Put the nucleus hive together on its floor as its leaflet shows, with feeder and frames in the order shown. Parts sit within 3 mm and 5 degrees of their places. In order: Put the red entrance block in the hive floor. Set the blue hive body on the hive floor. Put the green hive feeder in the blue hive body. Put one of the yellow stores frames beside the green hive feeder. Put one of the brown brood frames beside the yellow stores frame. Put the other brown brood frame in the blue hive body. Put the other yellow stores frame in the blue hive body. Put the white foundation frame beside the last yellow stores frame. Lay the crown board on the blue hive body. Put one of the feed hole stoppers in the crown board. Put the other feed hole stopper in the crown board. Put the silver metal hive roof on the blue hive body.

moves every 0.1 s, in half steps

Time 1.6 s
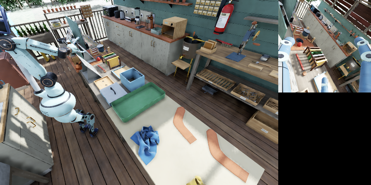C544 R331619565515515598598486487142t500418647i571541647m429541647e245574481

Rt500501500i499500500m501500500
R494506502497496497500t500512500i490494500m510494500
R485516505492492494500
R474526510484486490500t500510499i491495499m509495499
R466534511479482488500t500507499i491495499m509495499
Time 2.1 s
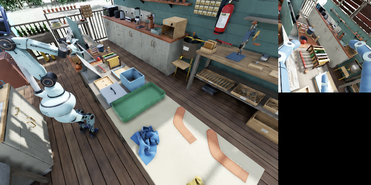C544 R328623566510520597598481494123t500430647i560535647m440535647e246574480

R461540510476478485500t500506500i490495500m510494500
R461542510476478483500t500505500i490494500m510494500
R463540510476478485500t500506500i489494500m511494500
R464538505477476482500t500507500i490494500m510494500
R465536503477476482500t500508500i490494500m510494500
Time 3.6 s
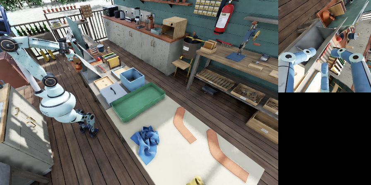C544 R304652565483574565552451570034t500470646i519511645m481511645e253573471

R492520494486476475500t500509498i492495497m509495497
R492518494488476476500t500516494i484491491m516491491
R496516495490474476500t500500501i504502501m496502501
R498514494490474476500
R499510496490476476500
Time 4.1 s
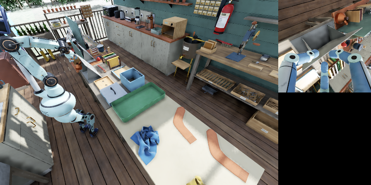C544 R303657563487584553522451584031t500475646i520511645m480511645e256572469

R499508498490476476500
R502508499492476475500
R503506501492474475500
R503504503493474473500
R504502505494474475500
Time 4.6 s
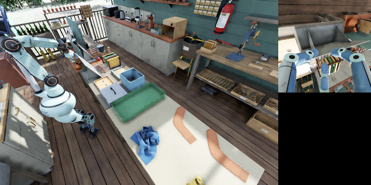C544 R304659563495589545493455589036t500474647i523513646m477513646e260572467

R504500505494474475500
R504498507496474474500
R506494511498474473500
R506494511498476475500
R504492513498476475500
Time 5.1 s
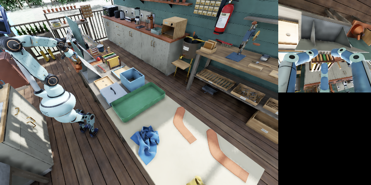C544 R306658566508591541459465584036t500474647i523513646m477513646e263572466

R502492514496474476500
R503490516498474475500
R504492513500478479500
R503494510499484484500
R502496506499490490500
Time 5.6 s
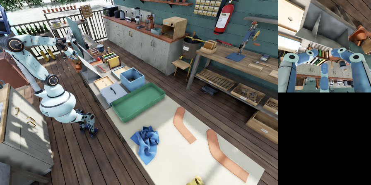C544 R307656569516589542438476575036t500474647i523513646m477513646e265572465

hold
R501500502
R500500500500500500500
R500500500
B500500498
B499499491
B497498482
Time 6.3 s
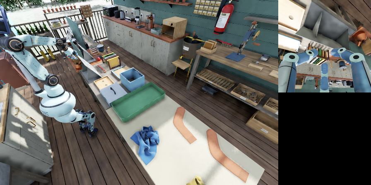C544 R307655569517589542436477574036t500474647i523513646m477513646e266572465

B495496472
B494495463
B493495455
B492494448
B491493442
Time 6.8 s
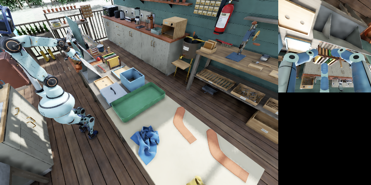C544 R320655559523589539448477583036t500474647i523513646m477513646e264572463

B490492436
B489492430
B488491426
B488491422
B487491419
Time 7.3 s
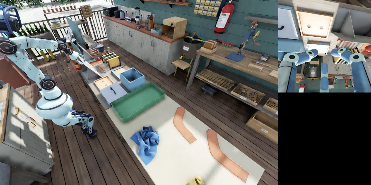C544 R340655536532589531472477593036t500474647i523513646m477513646e259572459

B487491419
B487491419
B487491419
B487491420
B488491423
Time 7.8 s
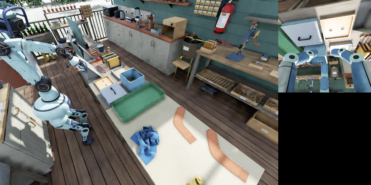C544 R353655505540589520502477597036t500474647i523513646m477513646e253572456

B489491429
B490492433
B491493439
B491494445
B492494453
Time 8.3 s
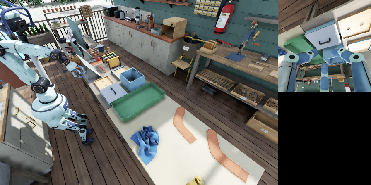C544 R357655481544589511523477594036t500474647i523513646m477513646e248572455

B494495461
B496496468
B497497477
B498498487
B499499495
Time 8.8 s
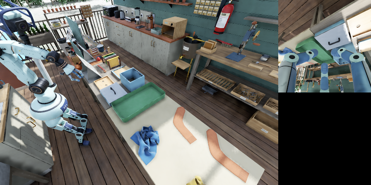C544 R357655467545589505535477591036t500474647i523513646m477513646e246572455

B502499494
B507496486
B511492475
B515489466
B519487458
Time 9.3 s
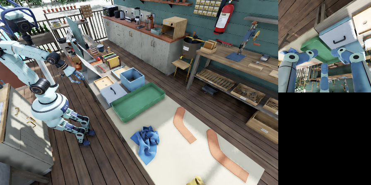C544 R362655458545589502541477588036t500474647i523513646m477513646e250572454

B522484450
B525481442
B528479435
B530477430
B532476426
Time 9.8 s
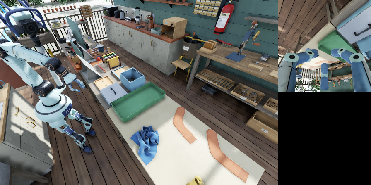C544 R374655427544589492560477577036t500474647i523513646m477513646e264572448

B533475423
B534473420
B534473419
B535473418
B534473419
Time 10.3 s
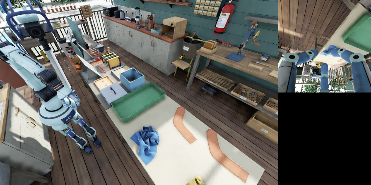C544 R379655383540589479580477555036t500474647i523513646m477513646e280572435

B533474422
B532475425
B530477430
B528479436
B525481441
